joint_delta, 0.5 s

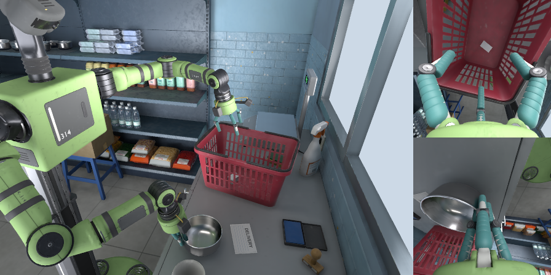R joints 42 17 -64 89 -139 82 -68, 475 -15 52, 17 16 -97, -78 -59 -23, 10. L joints 94 67 -94 94 -101 78 62, 536 405 274, 27 10 -96, 55 -83 7, 102. Torso joints 886. Camera 733 -531 770, -28 83 -49, 95 32 0

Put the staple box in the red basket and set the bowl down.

R497498496490496490497526 L518508512521497526505500
